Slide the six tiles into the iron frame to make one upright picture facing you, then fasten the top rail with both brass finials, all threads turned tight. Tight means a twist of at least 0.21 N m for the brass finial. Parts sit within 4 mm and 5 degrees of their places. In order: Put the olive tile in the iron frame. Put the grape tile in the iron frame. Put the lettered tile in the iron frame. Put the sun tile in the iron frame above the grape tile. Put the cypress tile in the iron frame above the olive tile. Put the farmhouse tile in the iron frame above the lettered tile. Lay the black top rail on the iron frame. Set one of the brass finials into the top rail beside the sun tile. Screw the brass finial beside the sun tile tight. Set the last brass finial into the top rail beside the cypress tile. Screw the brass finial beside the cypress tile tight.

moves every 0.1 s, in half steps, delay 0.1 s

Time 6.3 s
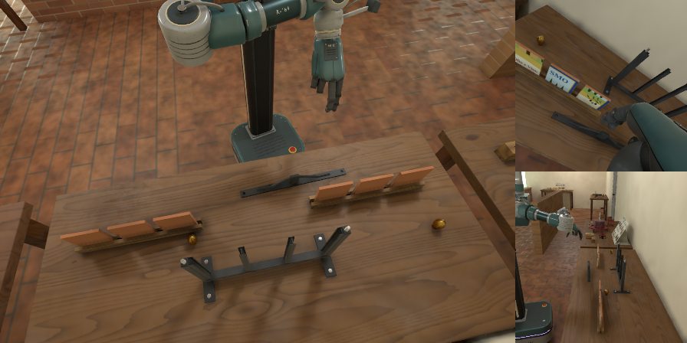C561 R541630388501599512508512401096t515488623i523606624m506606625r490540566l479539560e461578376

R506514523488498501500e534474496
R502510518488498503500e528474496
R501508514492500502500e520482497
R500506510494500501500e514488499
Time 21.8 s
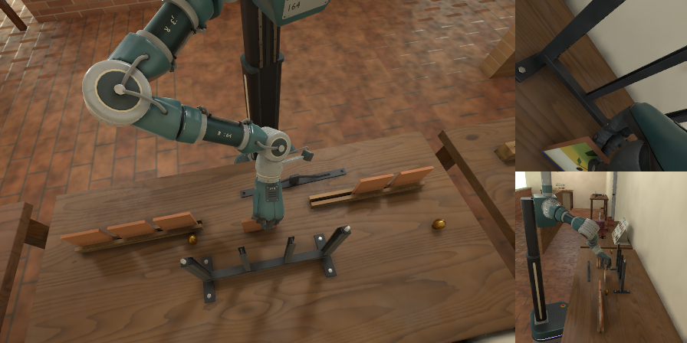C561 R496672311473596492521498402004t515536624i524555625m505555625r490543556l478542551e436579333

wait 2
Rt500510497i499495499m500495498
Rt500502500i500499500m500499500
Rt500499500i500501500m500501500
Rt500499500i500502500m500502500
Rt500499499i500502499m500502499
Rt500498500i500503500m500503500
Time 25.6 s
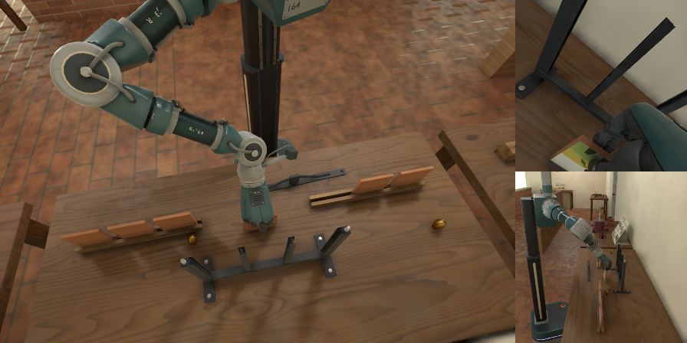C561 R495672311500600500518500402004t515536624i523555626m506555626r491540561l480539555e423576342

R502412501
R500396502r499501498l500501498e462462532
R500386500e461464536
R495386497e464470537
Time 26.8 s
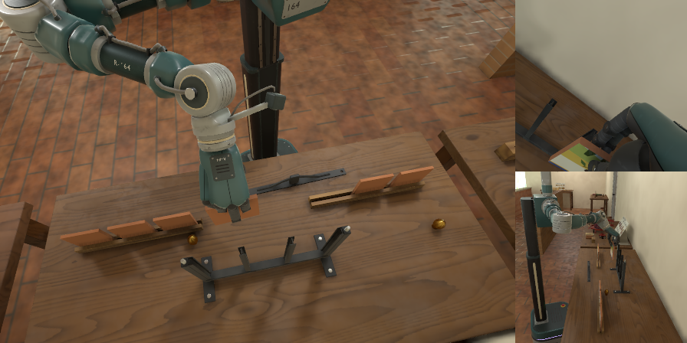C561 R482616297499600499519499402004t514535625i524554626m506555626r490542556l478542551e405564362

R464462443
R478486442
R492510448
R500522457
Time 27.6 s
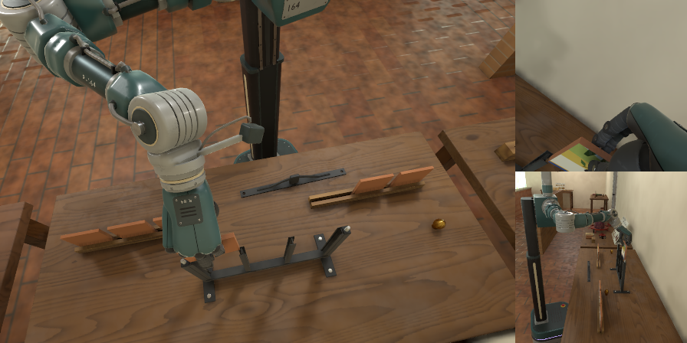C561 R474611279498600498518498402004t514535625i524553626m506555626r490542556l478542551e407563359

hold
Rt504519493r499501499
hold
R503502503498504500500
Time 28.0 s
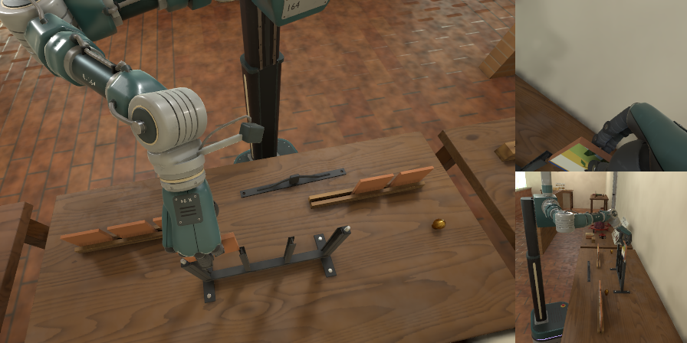C561 R474611279498600497518498402004t515535625i524554626m506555626r490543556l478542551e407563359

R503506503496508499500
R501510504496508499500
R501510504
R501510504
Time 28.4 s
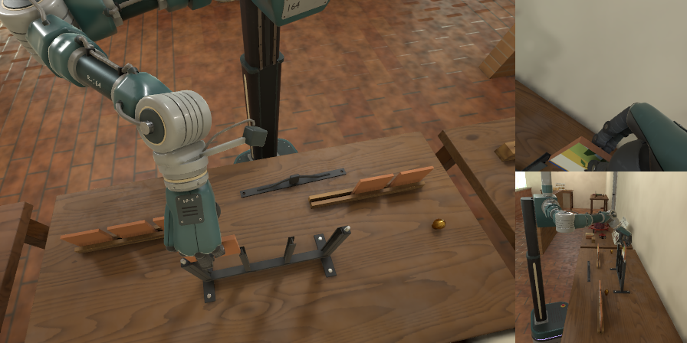C561 R474613279498600495514495401004t515535625i524554626m506555625r489543556l478542551e407563358

R501510504
R501510504
R501508504
R501504504
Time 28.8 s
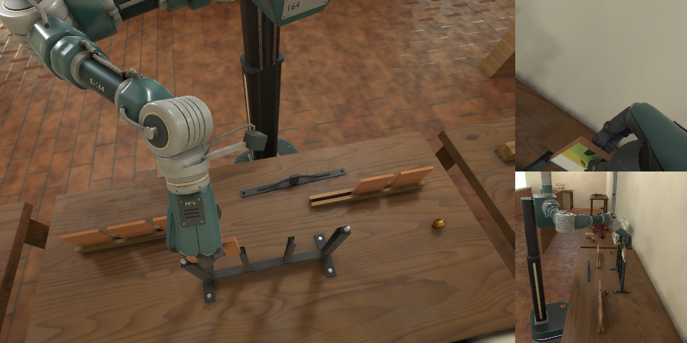C561 R474616279498600495514495401004t515535625i524554626m506555625r489543556l478542551e407563358

hold
hold
R501502504
R501518504
R500540502502498500500
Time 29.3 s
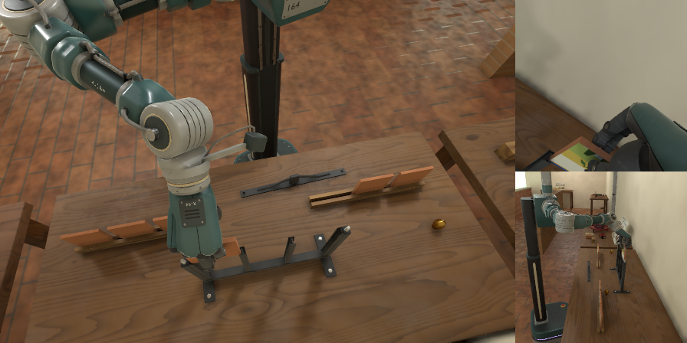C561 R474616279498600495514495401004t515535625i524554626m506555625r489543556l478542551e407563358

R500560502
R500572502
R501586504
R501596504
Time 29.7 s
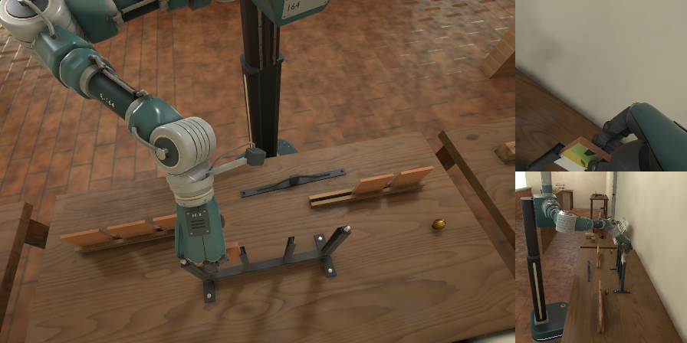C561 R474629278498600496514497401004t515535625i524554626m506555625r489543556l478542551e409565356

R501604504e520510471
R501604504e523508468
R501596504
R501584504
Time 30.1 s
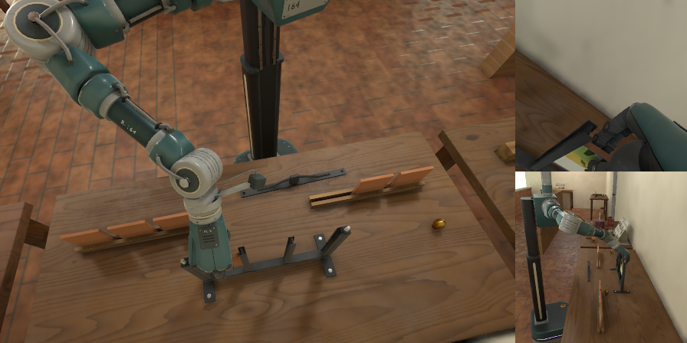C561 R474648278498600496514497401004t515535625i524554626m506555625r489543556l478542551e412566352

R499560506
R501536504
R501518504
R501514504
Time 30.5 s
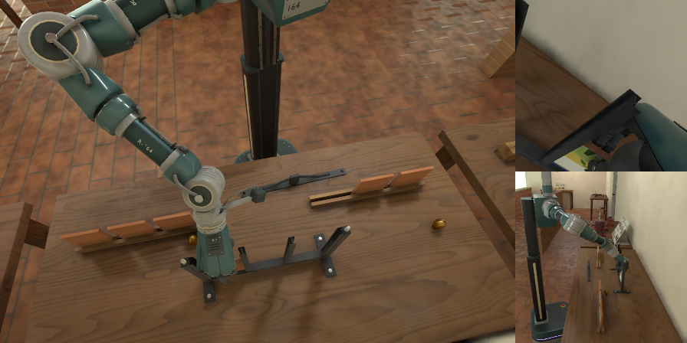C561 R474662279498600496514497401004t515535625i524554626m506555626r489543556l478542551e416569348

Ri497489495
hold
hold
hold
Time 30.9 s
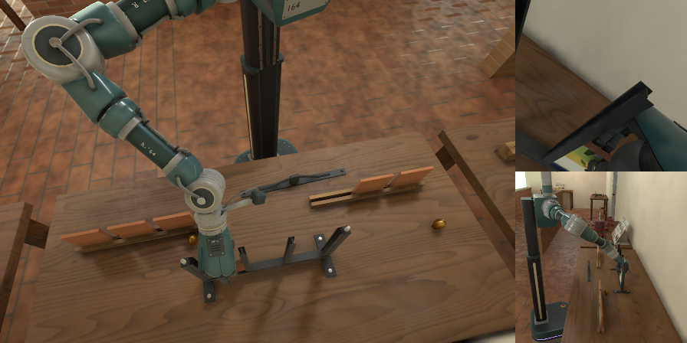C561 R474664279498600496514496401004t515536625i524554626m506555626r489543556l478542551e417570347

hold
R501500504
R501504504
R501504504
R501496504
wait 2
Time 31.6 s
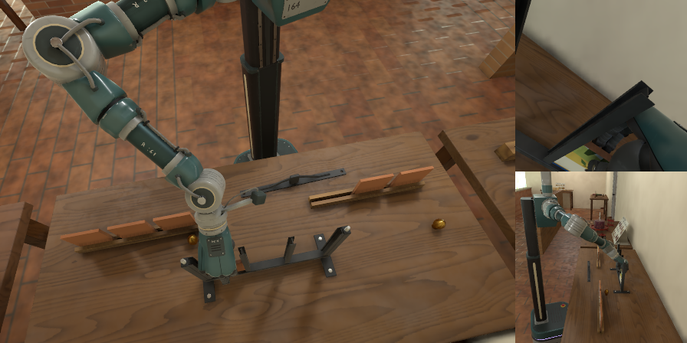C561 R474664279498600496514496401004t515536624i524554626m506555625r489543556l478542551e417570347

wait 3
Rt502510497i498494498m500495497
R501496504t500501500i500499500m500499500
Rt500499500i500501500m500501500
R500490502t500498500i500501500m500501500
R500468502i500502499m500502499
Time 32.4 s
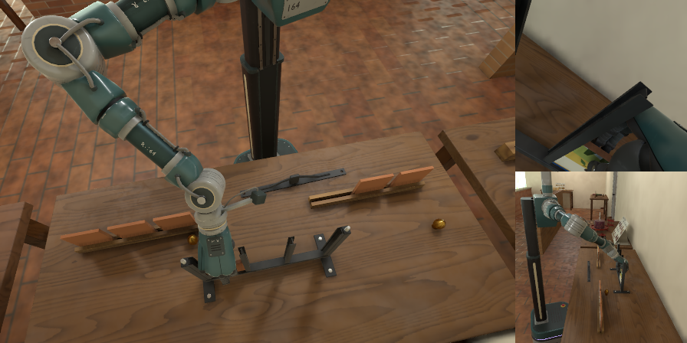C561 R474663279498600496514496401008t515534625i524556626m506557626r489543556l478542551e416569347

R500440502t500498499i500502499m500502499
R500410502t500493500i500509500m500508500r500499502l500499501
R500390502t500489500i500513500m500512500r500498506l501498505
R500380502t500492500i499511500r500499504l500499504
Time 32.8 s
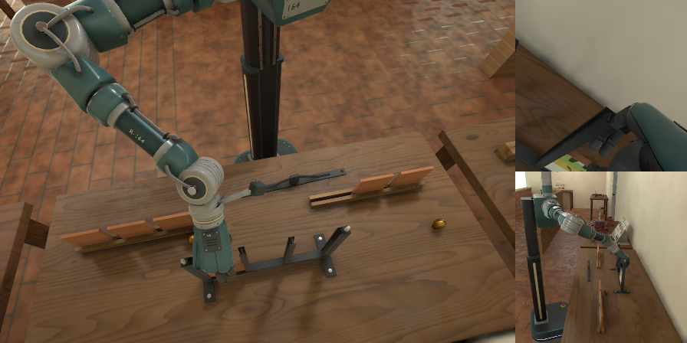C561 R474650279498600496514496401018t515529624i524562626m506562625r490542557l478541552e413567351

R501380504r501498504l501498504
R494384508r500499505l501498503
R478394513l501499503
R445428529r500501503
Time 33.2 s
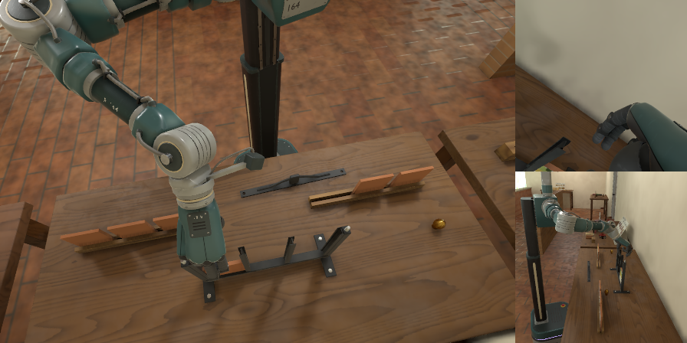C561 R473627279498600496514496401032t515523624i524570625m506570625r490540563l479538557e408564358

R414466545502498500500r500500502l500500501
R395496553r500500501l500500501e453516606
R394510554502498500500e461522606
R399526551502498500500
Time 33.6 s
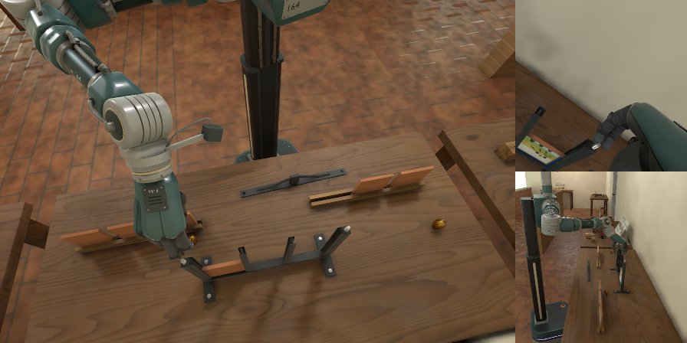C561 R453621289498600497515497401032t515523624i523570625m506570625r490540566l478538559e398567379

R402540548504498499500
R406554545
R407560541502498500500
R410566538502498500500e494504555
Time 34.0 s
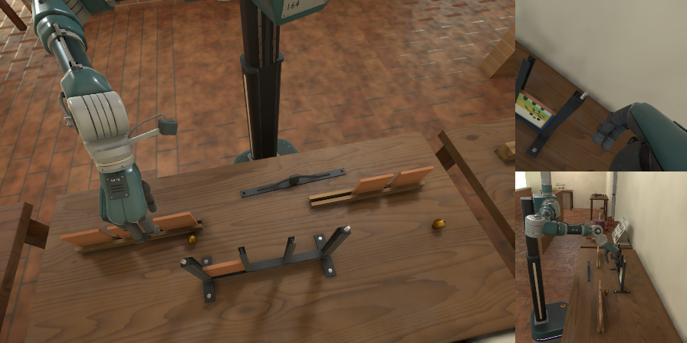C561 R434631298499600498517498401032t515523624i523570625m506570625r490540566l478539559e394567396

R410568536e496504546
R414570535502498500500e498504535
R416574534e499500523
R431584529502500500500e500506502
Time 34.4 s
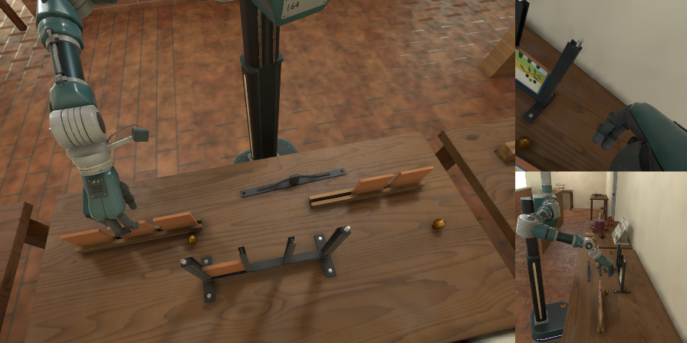C561 R418643304500600499518499402032t515523624i523570625m506570625r490540566l478539559e394568403

R448594523e501512487
R472594513e503520469
R491588506
R502572501
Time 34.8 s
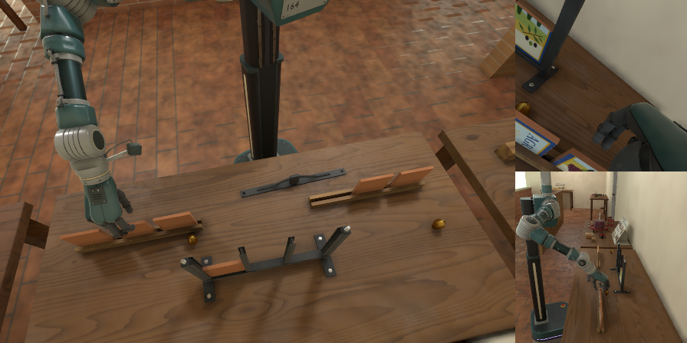C561 R408664308500600500518500402032t515523624i523570625m506570625r490540566l478539559e394571400

R504554501500500502500
R504528501
R504508501
hold
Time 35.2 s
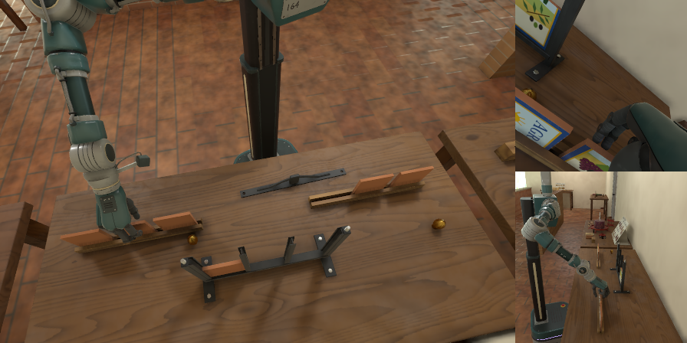C561 R408672307500600501518501402032t515523624i523570625m506570625r490540566l478539559e395572395

hold
hold
hold
R508500500
hold
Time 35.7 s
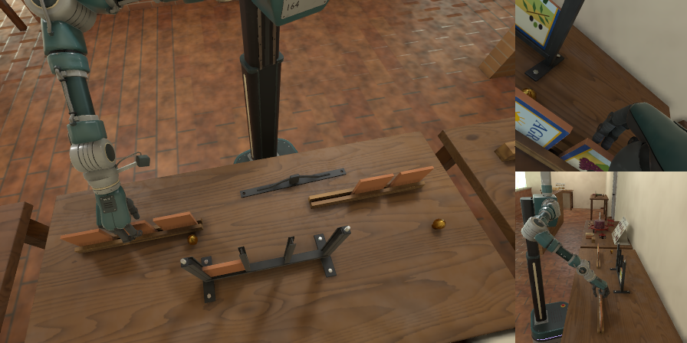C561 R408672307500600500518501402032t515523624i523570625m506570625r490540566l478539559e395572395

R508498500
hold
hold
hold
R496500499t500501500
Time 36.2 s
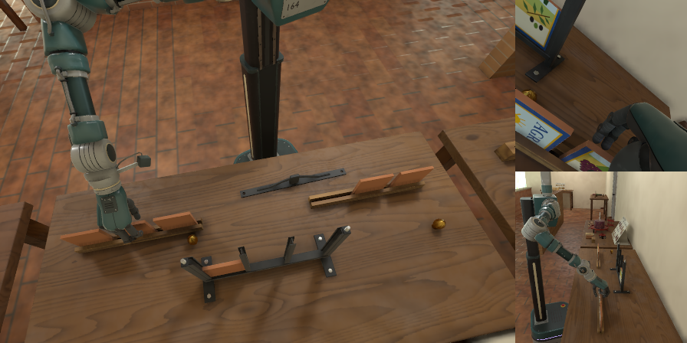C561 R408672307500600500518500402032t515523624i523570625m506570625r490540566l478539559e395572395

R487500497t501506499i500497499m500498499
R489500496t500502500i500498500m500498500
Rt500503500
Rt501508498i500496499m500496499r500500498l501501498
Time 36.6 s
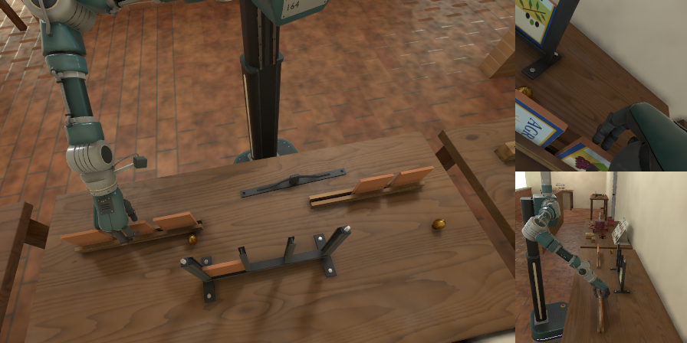C561 R406672306500600500518500402027t515526624i523568625m506568625r490540566l478539559e395572394

Rt500501500i500499500m500499500r500500501l501501501
Rt500505499i500497499m500497499r500500499l500501500
Rt499500501i500498501m500497501r500500501l500500501
Ri500497501
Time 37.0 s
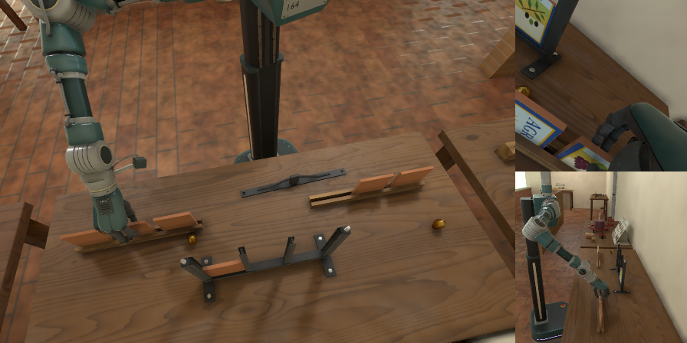C561 R406672306500600500518501402018t515531623i523565625m506565624r490540565l479540559e395572394

Rt500501501i500497501m500497501
Rt500503501i500495500m500495500
Ri500494500m500495500
Rt500505500i500494500m500495500
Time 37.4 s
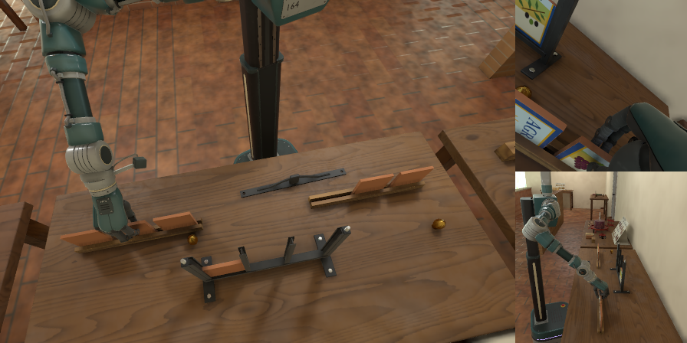C561 R406672306500600500518501402011t515533625i524560626m506559625r490540566l479539559e395572394

Rt500506500i500494500m500495500
Rt500506500i500494500m500495500
Rt500502499i500498499m500499499
Rt501509497i499496498m499497498r500500499
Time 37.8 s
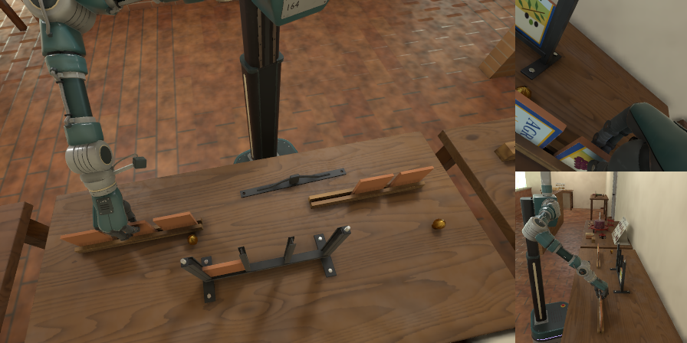C561 R406672306500600500518500402006t515535626i524556626m507556626r490540566l479539559e395572394

Rt502516494i498493497m499494497r500500497l500500497
Rt502519493i498491496m499492496l501500497
R504488501r500500497
R504470501i498490496m500491496r500500497l501501498
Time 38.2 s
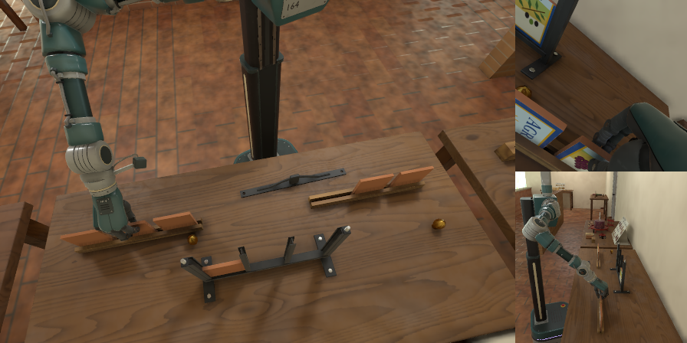C561 R406672306500600501518501402004t515537624i524556626m506556625r490540563l479539557e395572394

R505448503l500500498
R505430503r500500497l500500498
R505412503r500501497l500500498e496490544
R504394501e497490548
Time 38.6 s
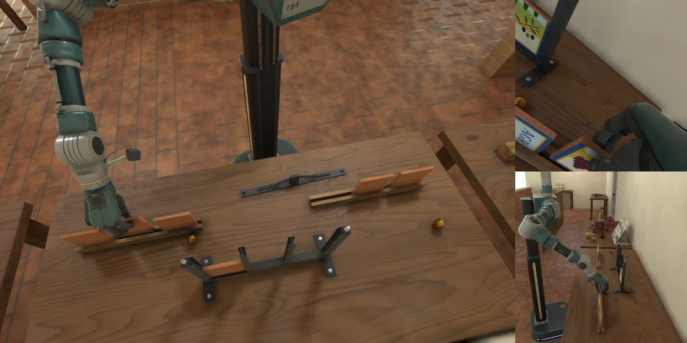C561 R406661307500600500518500402004t515537624i524555625m507556626r490540560l479540554e394569399

R508384500i498491497r500501498l500501498
R516382500
R538390497r500501498
R564406493e499484504
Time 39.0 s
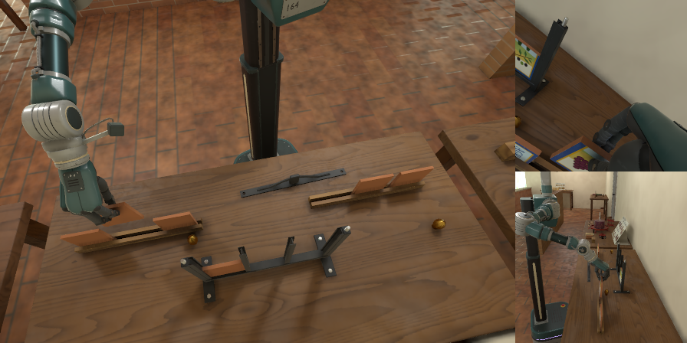C561 R409636307499600500518500402004t515537624i524555626m507556626r490541557l478541552e394564409

R590428491l500501499e499494488
R607448491498500500500r499501499e500498473
R617464491e499498461
R619472492e500500449
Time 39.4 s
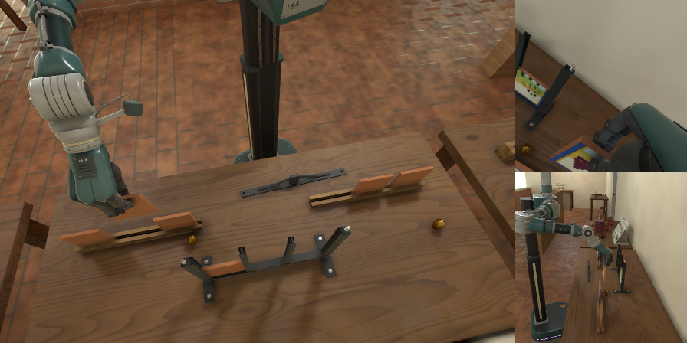C561 R426625305499600499518500402004t515537624i524555626m507556626r490542556l478542551e394563407

R619474490e503502436
R619474492498500500500e505502427
R619472492e513504423
R619472492e517506414
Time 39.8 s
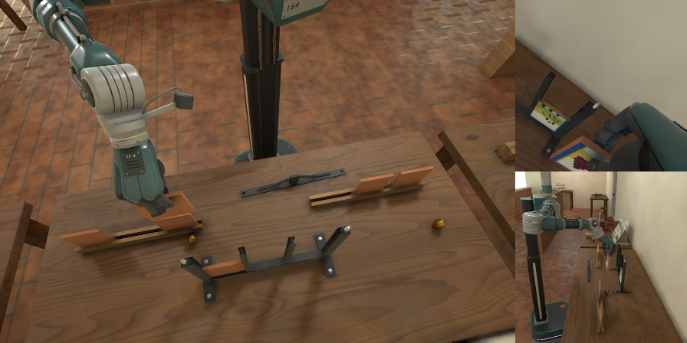C561 R450620303499600499518499402004t515537624i524555626m507556626r490542556l478542551e394563395

R619472492
R619474492498498500500
R619474492
R620474494
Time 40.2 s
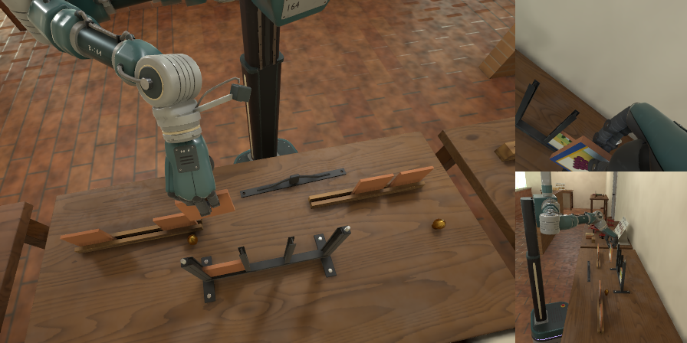C561 R476614301499600498519498402004t515537624i524555626m507556626r490542556l478542551e401564370

R619472492498500500500
R617472493
R618472495
R616472495498500500500
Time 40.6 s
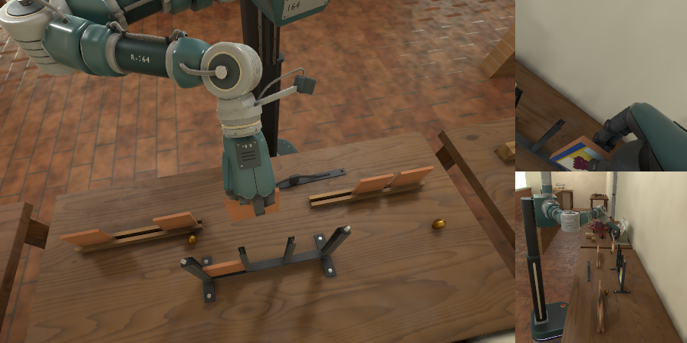C561 R500609299498600498519498402004t515537624i524555626m507556626r490542556l478542551e416563348

R612474494e592482419
R599480493e585478435
R581492487498500500500
R562508475
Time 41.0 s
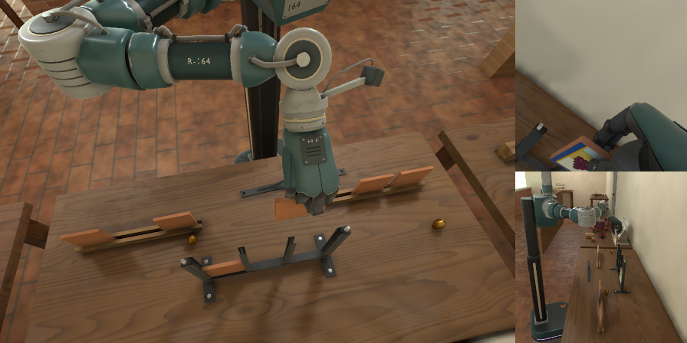C561 R520606296498600497519497402004t515537624i524555626m507556626r490542556l478542551e434560333

R543520465
R526530461
R513524470
hold
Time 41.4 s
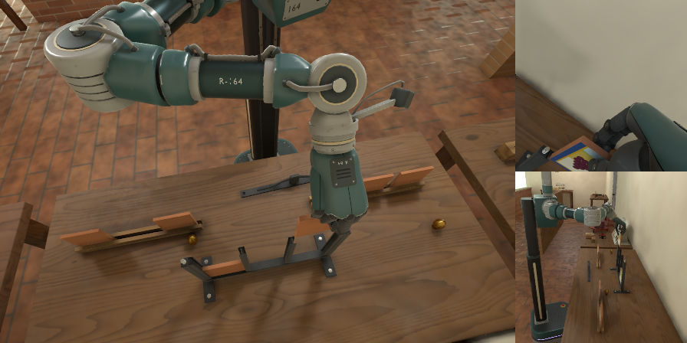C561 R526611289498600497518497402004t515537624i524555626m507556626r490542556l478542551e440562329

R502500500
R501496504498500500500
R501498504
hold
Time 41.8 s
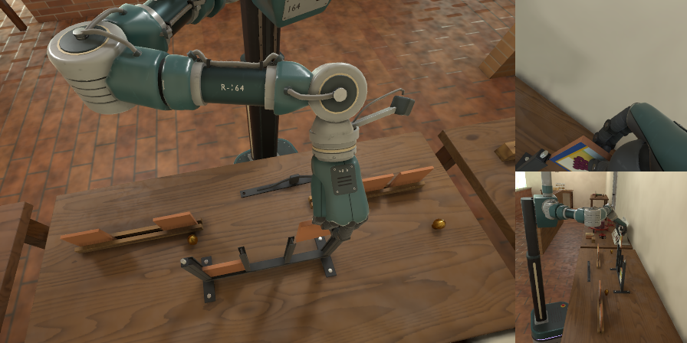C561 R527611288498600496519497402004t515537624i524555626m507556626r490542556l478542551e440562329

R501502504500500502500
R499506504500502502500
R499510504500504502500
R499510504500504502500
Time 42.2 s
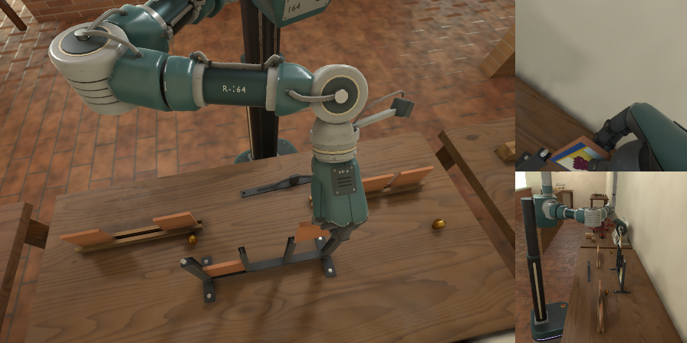C561 R526612288497600496517497402004t515537624i524555626m507556626r490542556l478542551e441562329

R501510504
R501510504
R501510504
R501510504
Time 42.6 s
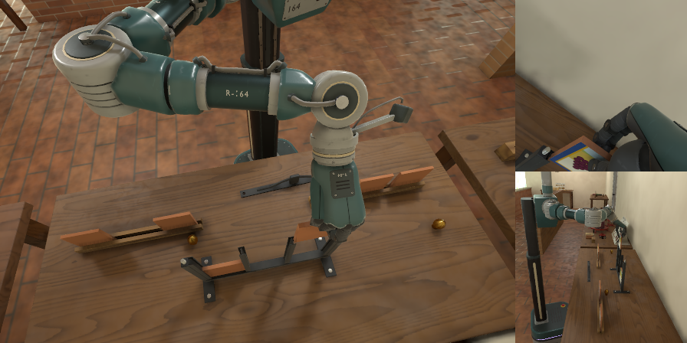C561 R526614288496600497516498401004t515537624i524555626m507556626r490542556l478542551e442563329

R501510504
R501508504
hold
hold
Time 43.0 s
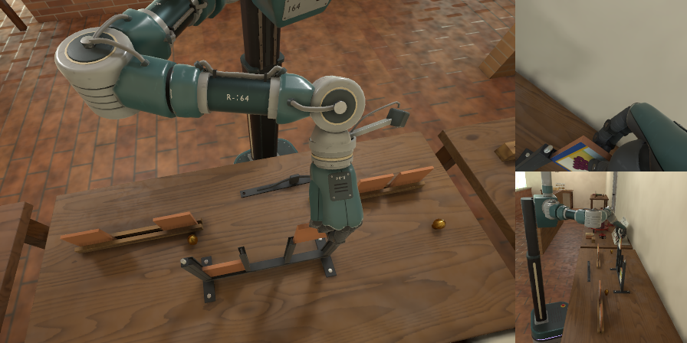C561 R526617289496600497516497401004t515537624i524555626m507556626r490542556l478542551e441564329

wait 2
Rt503518494m499490495r500501500
R499498502
R497498505
R497498505
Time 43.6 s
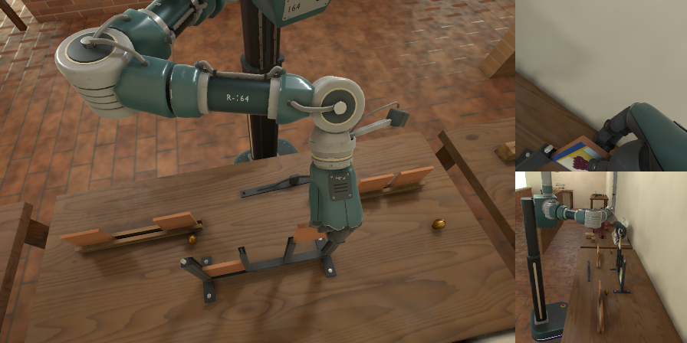C561 R526617289496600497516498401004t515537625i524556626m507556626r490543556l478542551e441564329

hold
hold
hold
R502518501500500502500
R502540501503500503500
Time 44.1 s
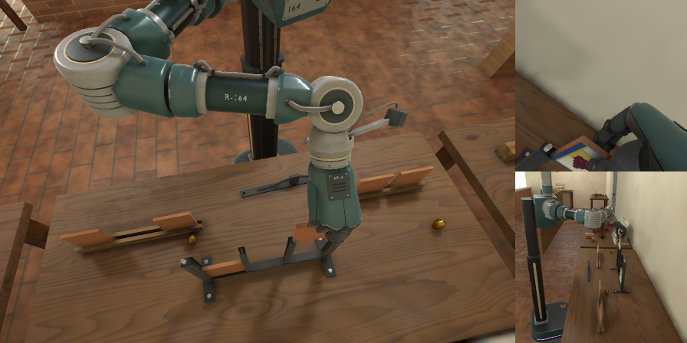C561 R526617289496600497516497401004t516537625i524556626m507556626r490543556l478542551e441564329

R502562501e507516496
R502572501
R501588504
R499598504
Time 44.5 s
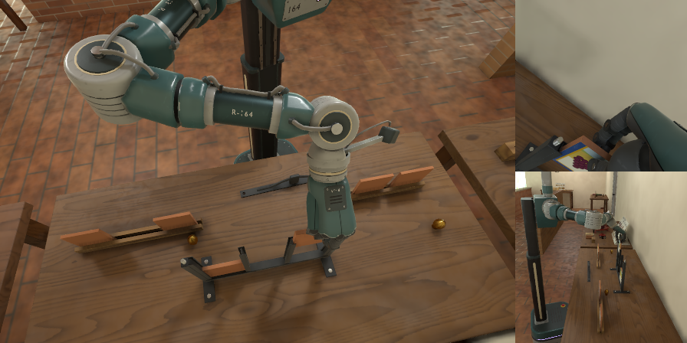C561 R526628288495600498516499401004t516537625i524556626m507556626r490543556l478542551e443567328

R499604504
R501602504e516542500
R499598504e518536500
R501586504
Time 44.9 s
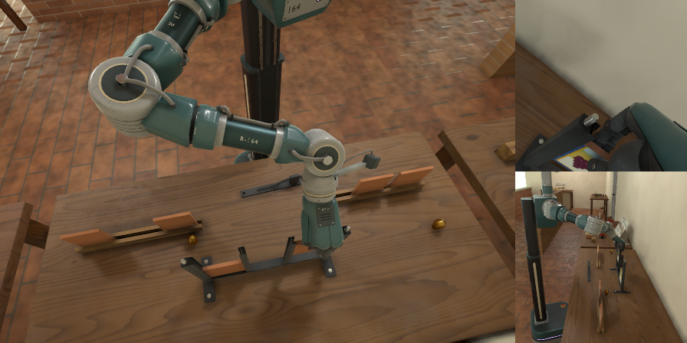C561 R526651289495600499516499401004t516537625i524556626m507556626r490543556l478542551e446578328

R499562504
R501536504
R501520504
R501516504
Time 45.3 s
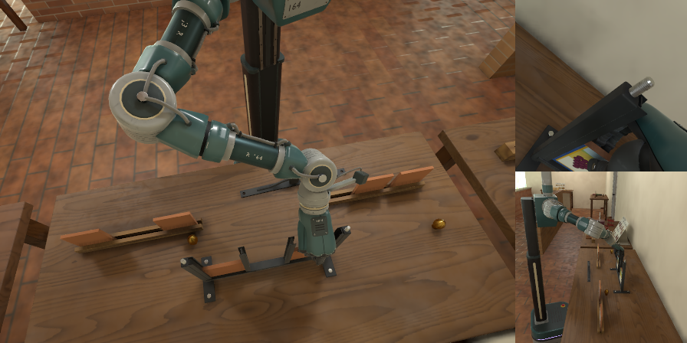C561 R526662289495600498516499401004t516537625i524556626m507556626r490543556l478542551e448582328

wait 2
R499502502t502513495i498493497m499493496
R499500502t501505499i500498499m499497499
Rt500499500i500501500m500501500
R500494502t500499500i500501500m500501500
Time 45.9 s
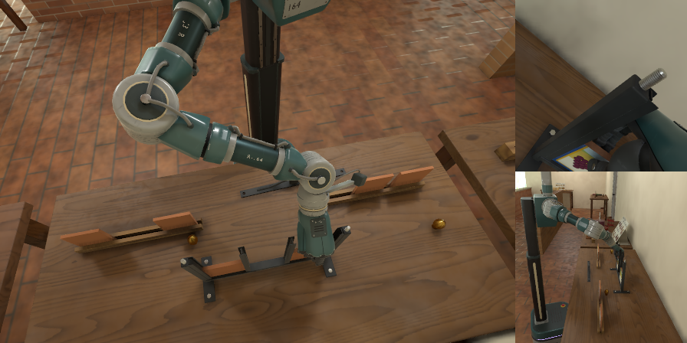C561 R526664288495600498516499401005t516536625i524556626m507556626r490543556l478542551e449583328

R501472504t500498500i500502500m500502500
R500440502t500498500i500502500m500502500
R500406502t500495500i500506500m500505500r500499501l500499501e479456499
R500388502t500491500i500510500m500510500r500500503l500500503e479448499
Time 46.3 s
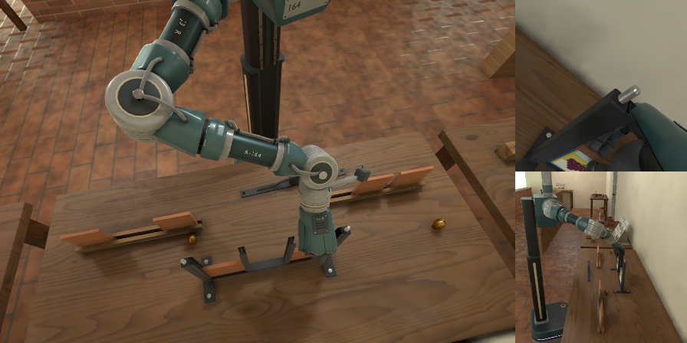C561 R526654289495600498516499401012t515533625i524560626m507560626r490543556l478541551e446578328

R502378501t500491500i500510500m500510500r500499504l500499503e480448501
R503378503r500497505l501498506e484452502
R511382510r500497504e496456499
R525392521m499501500r500498504l500500503e511462493
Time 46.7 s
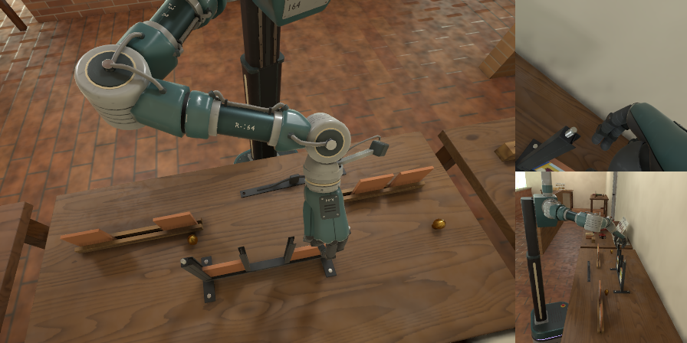C561 R526633289495600498516499401030t515525625i524569626m507570626r490540561l478539556e443570328

R555428540l500500502e541476482
R582466561502498500500r500500502e570490473
R597492572e588500471
R599498573500500498500r500501501l501500501e593500474
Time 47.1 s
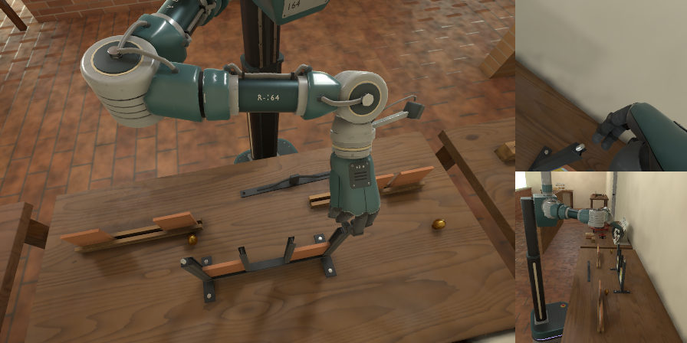C561 R540620299495600499517500401031t515524625i524570626m506570626r490539565l478539559e455565323

R598504574500500498500r500501501
R598514574
R597522570
R596532568501500498500e609522501
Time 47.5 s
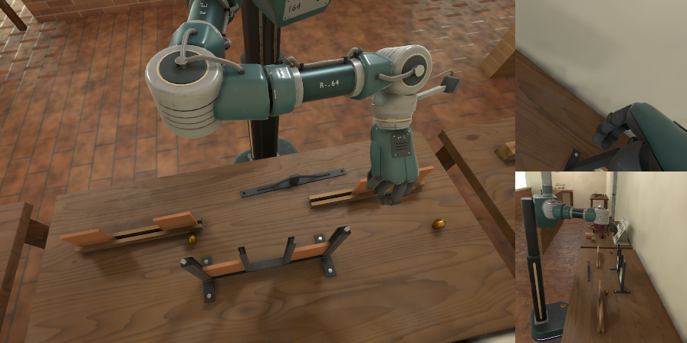C561 R560623313496600499517499401031t515524625i524570626m506570626r490540566l479539560e477568320

R593542564
R593548562
R590554561500498498500
R590554561e595536529
